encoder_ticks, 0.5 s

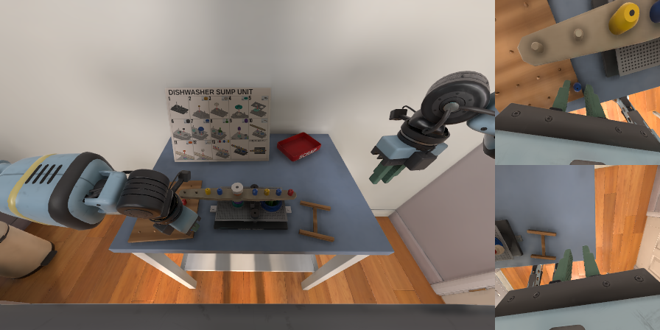R joints 132 65 -103 112 -81 91 -140, 448 -342 161, 0 0 -100, 11 -99 0, 21. L joints 113 48 -106 134 69 -73 59, 383 163 35, 18 -10 -98, -49 -87 0, 28. Torso joints 437. Base. Head 0 46. Camera 177 0 490, 69 0 -72, 0 -100 0
3549,2791,878,3322,1125,3085,451,21,3336,2599,846,3567,2831,1223,2722,28,437,0,0,2048,2049,2572

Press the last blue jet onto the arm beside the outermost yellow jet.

3549,2791,878,3322,1125,3085,450,21,3322,2597,840,3562,2813,1229,2724,8,437,0,0,2048,2048,2571
